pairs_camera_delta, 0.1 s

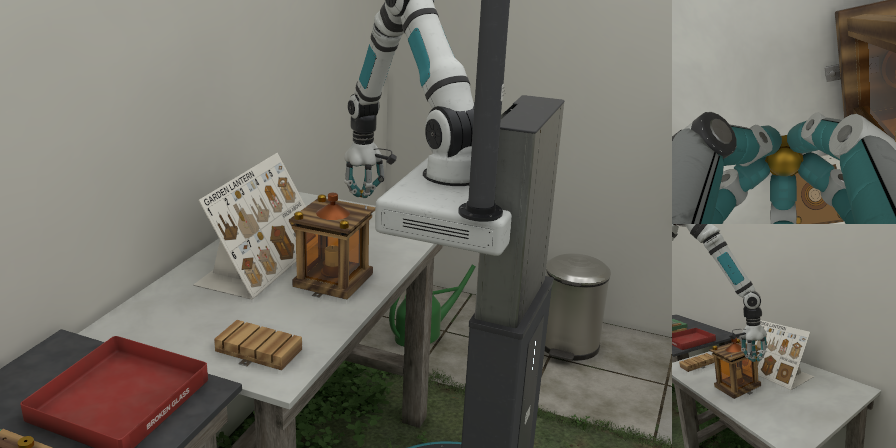R 77 -95 2334, 1 91 41, -100 -1 3, 18, tips 0 -17 145, 17 -6 146, 10 14 146, -11 14 146, -16 -5 146. Base. Camera 1073, -1 -91 -41

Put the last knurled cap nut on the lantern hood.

position x=+1 y=-12 z=-41 rotation rx=-0.7 ry=-21.9 rz=-9.8 grip=-15 thumb thumb_x=+0 thumb_y=+9 thumb_z=-5 index index_x=-14 index_y=+5 index_z=-8 middle middle_x=-8 middle_y=-12 middle_z=-8 ring ring_x=+10 ring_y=-11 ring_z=-8 little little_x=+13 little_y=+4 little_z=-7 | base forward=+0 left=+0 turn_left=+0.0
